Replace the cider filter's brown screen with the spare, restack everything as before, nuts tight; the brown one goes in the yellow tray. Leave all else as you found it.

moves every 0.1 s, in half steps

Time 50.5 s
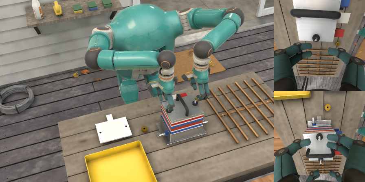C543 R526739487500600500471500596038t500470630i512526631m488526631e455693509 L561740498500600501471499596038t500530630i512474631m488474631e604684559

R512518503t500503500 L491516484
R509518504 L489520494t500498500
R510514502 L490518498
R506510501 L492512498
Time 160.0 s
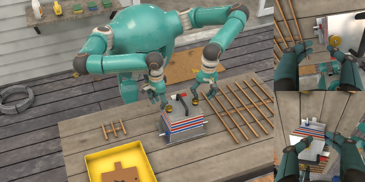C543 R518744495506600501447502585034t500474646i512525647m488525646e442698508 L569746501494600498401494488037t500528646i512475647m488474647e612683565

R550500535e541488499 L509500449t500498500
R562500507 L481502447
R555502475 L458502466t500501500
R535502452 L449502491
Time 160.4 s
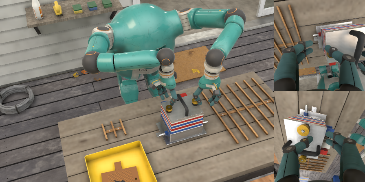C543 R530745498505600502447501585034t500474646i512525647m488525646e453697508 L568746491494600498401494488030t500522645i512475647m488474647e606685559

R504500442 L450500516t500505501
R475500445 L459500536t500507501
R452498467 L480502555t500507501
R442496496 L509500555t500502500e530484531
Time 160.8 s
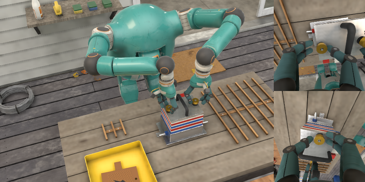C543 R526745487506600502447501585034t500474646i512525647m488525646e451698507 L560746497494600498401494488037t500529646i512475647m488474647e606683560

R448498524 L533498536
R462502543 L546500516t500498500
R492500556 L550500488t500497500
R522500558 L543500464t500497500
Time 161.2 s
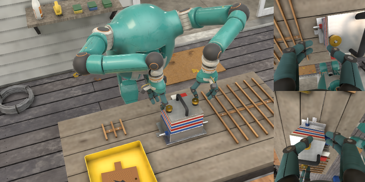C543 R518744495506600501447502585034t500474646i512525647m488525646e442698508 L569746501494600498401494488037t500528646i512475647m488474647e612683565

R549500537 L516502444t500498500
R564500508e562494497 L482502441
R555500475e558498498 L454500459
R533500452t500501500i500499500e541504499 L439500489t500499500i500501500m500501500
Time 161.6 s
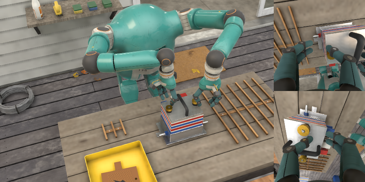C543 R530744498505600502447501585034t500474646i512525647m488525646e453697508 L567746490494600499401494488035t500526646i512475647m488474647e605686558

R504502444t500505499i500497499m500498500e519506498 L445498519t500495499i500504499m500504499
R480502449t500501500i500498500e492506498 L461500539t500499500i500501500m500501500
R482500468e488502499 L479498530t500499500i500501500m500501500
Lt500501500
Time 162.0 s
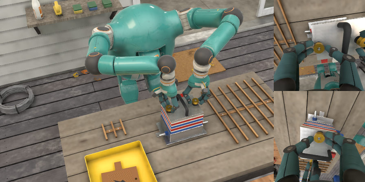C543 R529744488506600502447501585031t500476646i512523647m488524646e454698507 L558746495494600498401494488031t500524645i512476646m488476647e603683558

R498502498
L502502500
hold
hold
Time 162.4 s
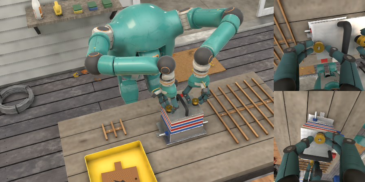C543 R529745487506600502447502585031t500475646i512523647m488524646e454698507 L558746496494600498401494488031t500525645i512476647m488476647e604683558

R500500502498454500500t500506500i500495500m500496501 L500500500500496500500t500495500i500505500m500505500
R500500502496418499500 L500500500500492500500
R500500500496442499500t500506500i500495500m500495500 Lt500495500i500505500m500505500
R502500500498486500500t500502500i500498500m500497500 L500500500500506500500t500495500i500499500m500505500
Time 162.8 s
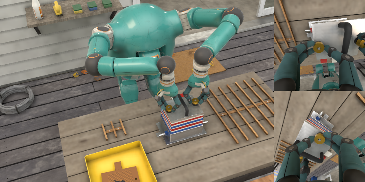C543 R529745487506600502419504558024t500479646i512519647m488520647e454699507 L558746496494600498401494485023t500521646i512479647m488481647e604683559

R502500502502542500500t500509497i500495498m500494498 L500500500498540500500t500491497i500508498m500507498
R500500502506588501500t500518492i500488495m500488495 L500500500497576497500t500484493i500514495m500512495
R498500500508606502500t500525488i500483493m500483493 L502500500495592497500e504510499
R500500500508610502500m500483493e497484505 L502500500494596499500t500484493i500514495m500511496
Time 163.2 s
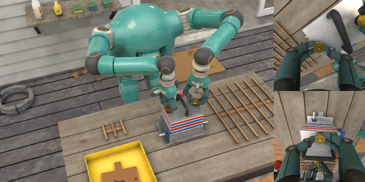C543 R529745487506600502469500595019t500481645i512517646m488518646e454698507 L558746496494600498408496540019t500518645i512481646m488483646e604685558

R500498502506610501500t500522490i500485495 L502498500494598499500t500482492i500514495m500512495
R500498502506610501500t500520491i500486495m500484494 L502498500494598499500t500479490i500517493m500515494
R500498502508610502500t500519492i500487495m500485494 L502498500494596499500t500477488i500519492m500517493
R500498502508610502500 L500498498492596498500t500474487i500521491m500519492e504508499
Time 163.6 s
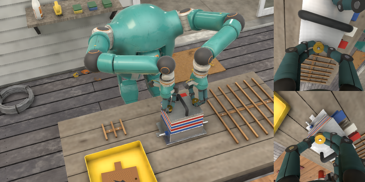C543 R528745487505600502550496586019t500481645i512517646m488519646e454695508 L558747496494600499459499591018t500518644i512482646m488483646e606689557

R500498502506610501500 L500498498492596498500t500474487i500522491
R500498502506610499500 L500498498494590499500t500480491i500517494m500515494
R500498500508610500500 L500498498496554499500t500493497i500506498m500505498
R500498500508604502500t500514495i500490497m500488496e501484506 L500496500500508500500t500501500i500499500m500499500
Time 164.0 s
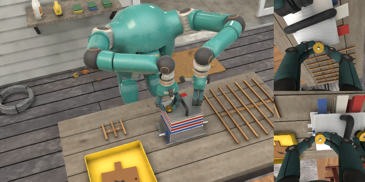C543 R528745488505600502598494521019t500482645i512517646m488519646e453693509 L559746496494600498508502600019t500518644i512481647m488483646e607691557

R500498500504562501500t500505499i500496499m500496499 L498498500502456500500t500502500i500498500m500498500
R500498500500508498500t500499500i500501500m500501500 L498498500504420501500t500502500i500498500m500498500e495482505
R500498498497452497500t500498500i500502500m500502500 L498498500505406503500
R500500498494412499500t500498499i500502499 L498500500505402503500
